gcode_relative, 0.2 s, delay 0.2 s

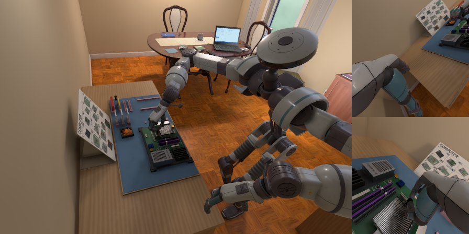R 658 -212 90, 0 4 -100, 94 35 2, 4, tips 25 40 133, 27 73 136, 9 56 79. L 558 415 236, -1 1 -100, -94 34 1, 119, tips 22 14 152, 30 -130 154, 6 -130 154. Base. Camera 918 674 949, -31 -72 -63, -94 33 9

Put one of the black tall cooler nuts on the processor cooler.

T1 G91 G1 X0.4 Y-0.6 Z-0.1 A0.0 B0.0 C0.0 S11.2
T1 M100 (thumb) 0.1 -2.7 0.0
T1 M100 (index) -0.9 4.9 0.0
T1 M100 (middle) 0.0 -1.0 7.1
